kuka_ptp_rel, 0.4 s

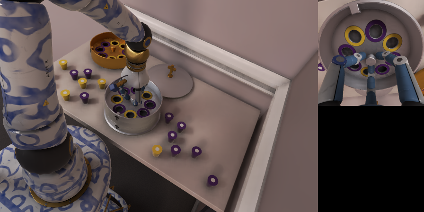R joints -41 10 -45 129 10 44 -61, 391 -9 79, 0 -1 -100, 65 76 0, 25, tips 0 -21 146, 18 10 146, -17 10 146. Torso joints 449. Base. Camera -44 -277 664, 60 23 -77, 51 -85 14

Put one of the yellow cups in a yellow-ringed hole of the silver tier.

PTP_REL {A1 -4.75, A2 -5.78, A3 -0.32, A4 -1.06, A5 -5.93, A6 4.90, A7 12.85}
GRIP(29.1)
SET_thumb({thumb_x 0.0, thumb_y -0.9, thumb_z 0.0})
SET_index({index_x 1.3, index_y 0.8, index_z 0.0})
SET_middle({middle_x -2.0, middle_y 0.9, middle_z 0.0})
